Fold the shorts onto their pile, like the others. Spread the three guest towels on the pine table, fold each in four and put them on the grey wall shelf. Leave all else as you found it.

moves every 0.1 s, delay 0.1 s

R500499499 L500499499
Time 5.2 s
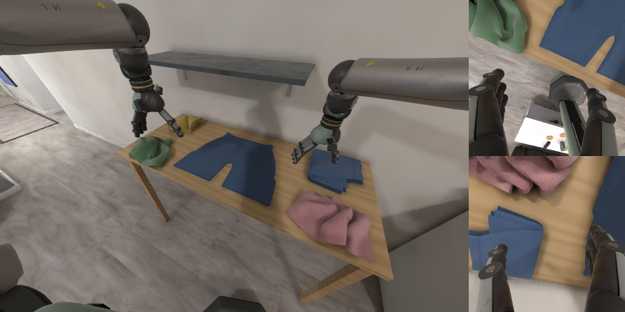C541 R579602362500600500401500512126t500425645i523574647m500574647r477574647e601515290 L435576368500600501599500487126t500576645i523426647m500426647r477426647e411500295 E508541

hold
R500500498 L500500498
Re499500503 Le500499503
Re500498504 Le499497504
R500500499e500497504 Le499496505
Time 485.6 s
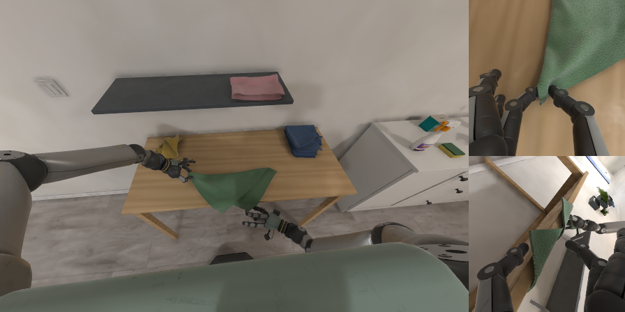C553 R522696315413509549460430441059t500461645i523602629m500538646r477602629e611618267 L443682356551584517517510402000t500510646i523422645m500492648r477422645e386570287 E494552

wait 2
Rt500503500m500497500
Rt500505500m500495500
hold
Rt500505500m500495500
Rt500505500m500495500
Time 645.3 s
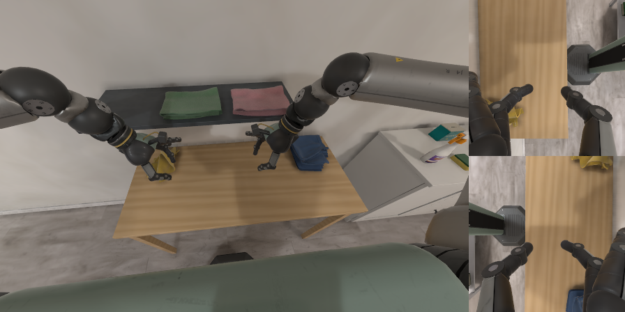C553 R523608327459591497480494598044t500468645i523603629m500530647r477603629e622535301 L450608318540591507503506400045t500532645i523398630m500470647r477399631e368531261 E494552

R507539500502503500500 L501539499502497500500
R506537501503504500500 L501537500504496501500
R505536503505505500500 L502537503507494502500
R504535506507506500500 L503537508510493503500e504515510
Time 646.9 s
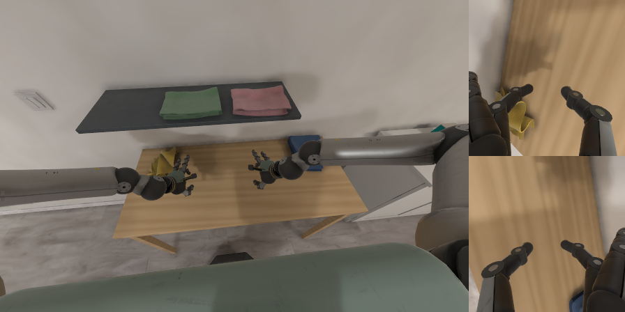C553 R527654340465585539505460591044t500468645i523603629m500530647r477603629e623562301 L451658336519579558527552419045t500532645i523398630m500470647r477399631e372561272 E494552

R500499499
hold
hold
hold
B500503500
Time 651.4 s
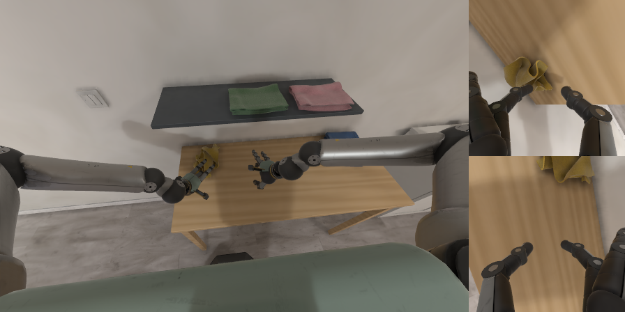C553 R527653340465585540505459591044t500468645i523603629m500530647r477603629e623562301 L459665338509579561442554438045t500532645i523398630m500470647r477399631e384565287 E494552

L506506502503512511500e510505508
L506506503503512511500e508510504
L505507503502512510500
L505507504503512510500
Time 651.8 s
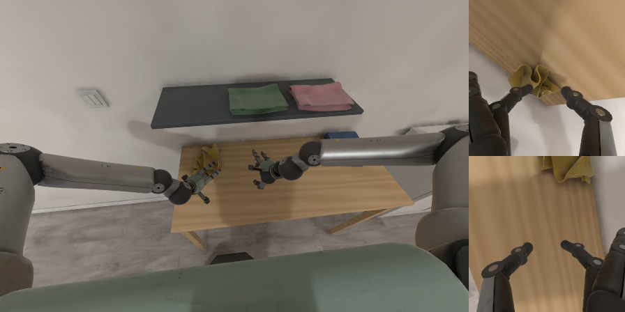C553 R526653340464585540505459591044t500468645i523603629m500530647r477603629e622562301 L462668340507578562424545452045t500532645i523398630m500470647r477399631e388568290 E494552

L506508507503511511500e513506509
L506509507503511511500e511509506
L506509508503512511500e512506507
L506510508503512510500e514505508
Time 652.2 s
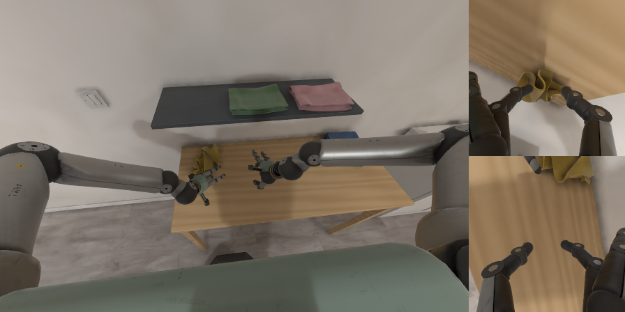C553 R526654340464585540505459591044t500468645i523603629m500530647r477603629e622562301 L464672343505576564411532469045t500532645i523398630m500470647r477399631e393570293 E494552

L506510509503511510500e511509505
L506510509503511511500e509512503
L505509508502511510500e509509503
L504508507502509508500e511505505
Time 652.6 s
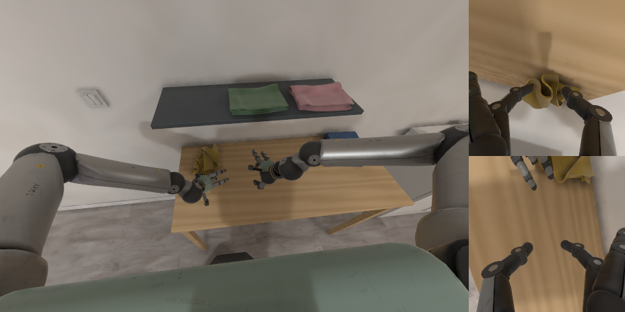C553 R526654340465585540505459591044t500468645i523603629m500530647r477603629e622562301 L467677347504575566402517486045t500532645i523398630m500470647r477399631e398573296 E494552

L503506506502507506500e508503504
L503504503501505504500e505505501
L501502500
hold
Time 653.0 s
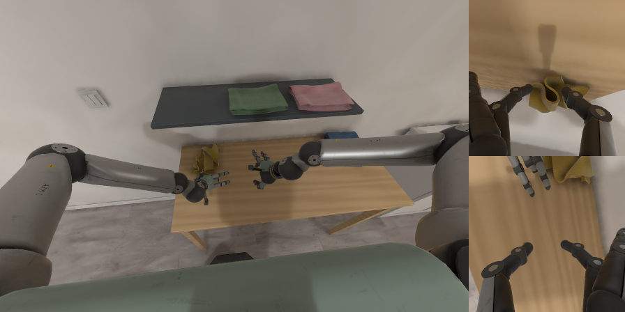C553 R526654340464585540505459591044t500468645i523603629m500530647r477603629e622562301 L469680350504574567400509496045t500532645i523398630m500470647r477399631e401575297 E494552

hold
hold
hold
L499499499
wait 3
L499501501500499500500
L499503503500498500500
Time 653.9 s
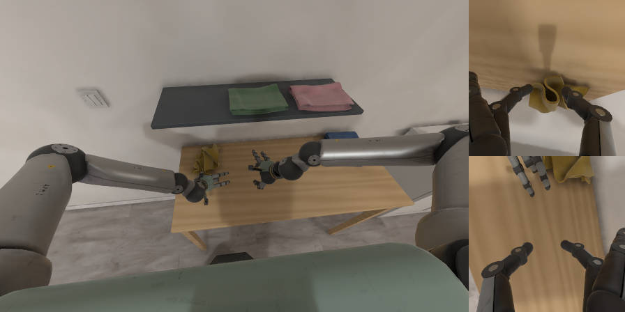C553 R526654340464585540505459591044t500468645i523603629m500530647r477603629e622562301 L469680350504574567401509496045t500532645i523398630m500470647r477399631e401575297 E494552

L500504504500497501500
L501505506500496501500
L501506508500495500500
L500506510501495500500
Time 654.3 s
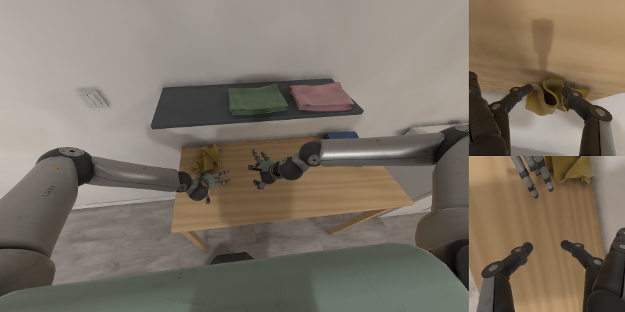C553 R526654340465585540505459591044t500468645i523603629m500530647r477603629e622562301 L469682353500574567401509490045t500532645i523398630m500470647r477399631e403578297 E494552

L499505511501496501500
L499503510500497501500
L498502511500498500500
L498502511
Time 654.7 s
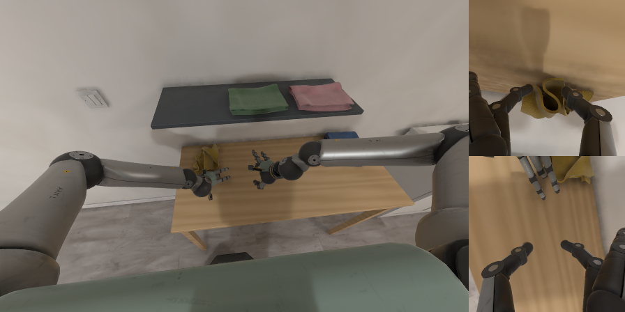C553 R526654340464585540505459591044t500468645i523603629m500530647r477603629e622562301 L468684358495574567401508485045t500532645i523398630m500470647r477399631e406582297 E494552

L499501511
L499500510
L499499507
L499499504
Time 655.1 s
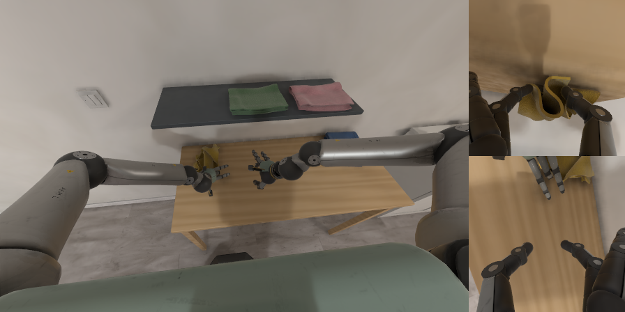C553 R526654340464585540505459591044t500468645i523603629m500530647r477603629e622562301 L468685363495574567402508484045t500532645i523398630m500470647r477399631e408583298 E494552

L499499502
hold
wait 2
Lt500496500m500504500r500498498
Lt500495500m500505500
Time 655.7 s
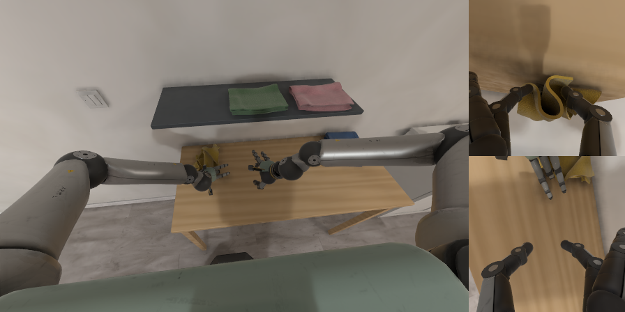C553 R526654340464585540505459591044t500468645i523603629m500530647r477603629e622562301 L467685364495574567402508485045t500532645i523398630m500470647r477399631e408583298 E494552

Lt500495500m500505500
Lt500495500m500505500
Lt500495500m500505500
Lt500495500m500505500
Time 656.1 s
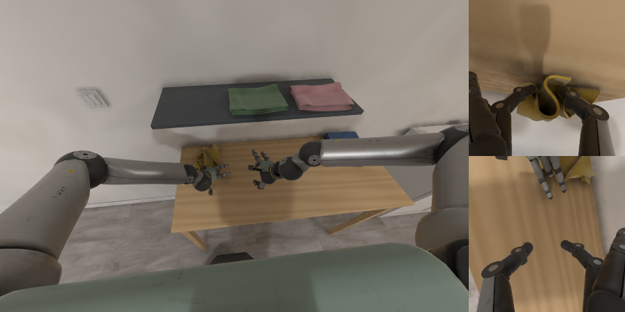C553 R526654340464585540505459591044t500468645i523603629m500530647r477603629e622562301 L467685364495574567402508485033t500527645i523398630m500476647r477400632e408583298 E494552

Lt500495500m500505500
Lt500495500m500505500
Lt500495500m500505500
Lt500495500m500505500
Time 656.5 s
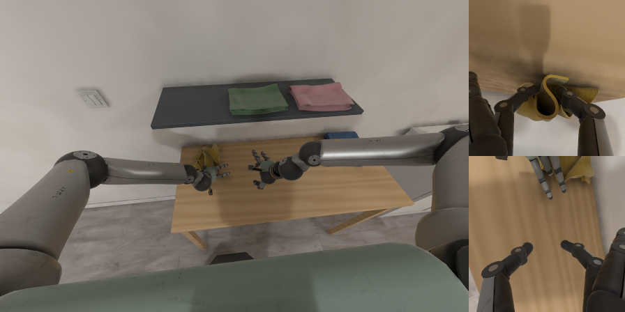C553 R526654340464585540505459591044t500468645i523603629m500530647r477603629e622562301 L467685364495574567402508485022t500522645i523398630m500482647r477400632e408583298 E494552

Lt500495500m500505500
Lt500495500m500506500
Lt500495500m500506500
Lt500495500m500506500
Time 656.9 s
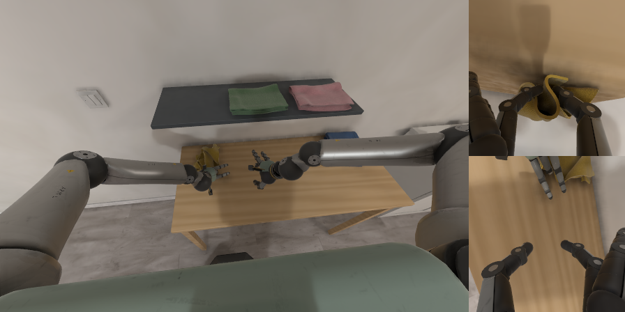C553 R526654340464585540505459591044t500468645i523603629m500530647r477603629e622562301 L467685364495574567402508485011t500516645i523398630m500488647r477400632e408583298 E494552

Lt500495500m500506500
Lt500495500m500506500
Lt500495500m500506500
Lt500494500m500507499
